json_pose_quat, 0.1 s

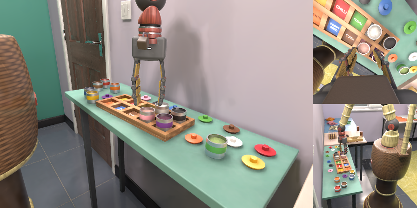R 486 -206 93, 0 0 -100, 72 -69 0, 58. Camera 184 -646 275, 56 75 -35, 81 -59 4
{"arm": {"position": [0.486, -0.206, 0.093], "rotation": [0.002, 0.919, 0.394, 0.001], "gripper": 0.058}}

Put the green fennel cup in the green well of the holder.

{"arm": {"position": [0.493, -0.240, 0.099], "rotation": [0.000, 0.919, 0.394, -0.001]}}
